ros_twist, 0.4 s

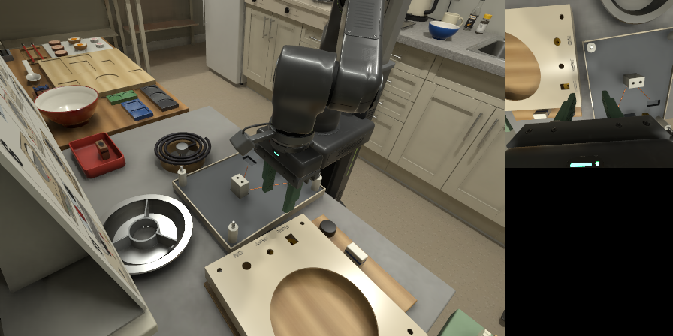R 538 269 962, 0 -1 -100, -7 -100 1, 49. Base. Camera 841 507 1345, -53 -55 -65, -76 65 8

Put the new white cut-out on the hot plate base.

twist: {linear: {x: -0.094, y: 0.219, z: -0.002}, angular: {x: 0.01, y: 0.01, z: -0.03}}
gripper: {position: 0.049}
cmd_vel: {linear: {x: 0.000, y: 0.000}, angular: {z: 0.000}}
